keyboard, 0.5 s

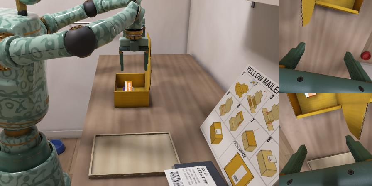R -19 334 1024, 1 100 -1, 100 -1 6, 85. L -26 308 1412, -1 100 1, -100 -1 -4, 85. Base. Camera 542, 0 40 92, 100 -1 0

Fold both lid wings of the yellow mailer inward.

R> d10 r26 s36
